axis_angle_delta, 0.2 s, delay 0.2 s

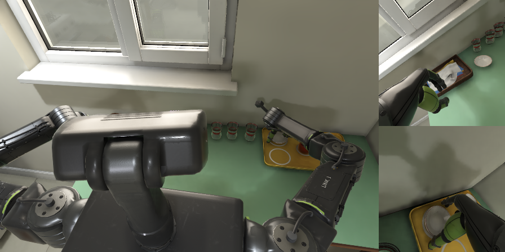R 641 -333 27, 9 4 -100, 61 -79 2, 96, tips 15 -9 124, 23 102 125, 6 103 125, -10 41 64, -21 39 59. L 409 317 180, 2 -12 -99, -100 5 -2, 21, tips 15 -29 124, 23 -65 126, 7 -65 125, -10 -40 66, -21 -39 60. Base. Camera -108 -97 819, 68 16 -71, 17 -98 -5

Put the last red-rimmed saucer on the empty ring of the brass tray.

right position: 0.0 0.0 1.4; thumb: 0.0 0.0 0.0; index: 0.0 0.0 0.0; middle: 0.0 0.0 0.1; ring: 0.0 -0.1 0.2; little: 0.0 0.0 0.0
left position: 0.0 0.0 0.0; rotation: 0.99 0.13 -0.03 0.1; gripper: 2.1; thumb: 0.0 0.1 0.0; index: 0.0 -0.1 0.0; middle: 0.0 0.0 0.0; ring: 0.0 0.0 0.0; little: 0.0 0.0 0.0
base: 0.0 0.0 0.0
